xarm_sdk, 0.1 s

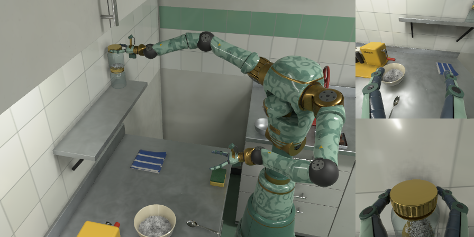R 483 -651 546, 70 -72 0, -72 -70 0, 62, tips 0 -38 96, 0 35 96. L 379 -11 291, 74 -63 -25, -65 -76 0, 83, tips 0 49 97, 0 -49 96. Camera 991 763 1118, -43 -72 -55, -86 52 -1
right.set_servo_cartesian([483.3, -650.7, 545.5, -159.8, -90.0, -66.0])
right.set_gripper_position(630)
right.move_thumb(0.0, -38.1, 96.2)
right.move_index(0.0, 34.5, 96.4)
left.set_servo_cartesian([379.0, -11.4, 291.3, 179.9, -75.8, -40.2])
left.set_gripper_position(850)
left.move_thumb(0.0, 49.3, 96.7)
left.move_index(0.0, -49.5, 96.4)

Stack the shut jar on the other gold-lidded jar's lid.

right.set_servo_cartesian([483.4, -650.6, 545.7, -136.7, -89.9, -89.1])
right.set_gripper_position(850)
right.move_thumb(0.0, -49.1, 95.2)
right.move_index(0.0, 48.5, 96.4)
left.set_servo_cartesian([378.9, -11.3, 291.4, 179.8, -75.8, -40.1])
left.move_thumb(0.0, 48.5, 96.6)
left.move_index(0.0, -50.1, 96.0)
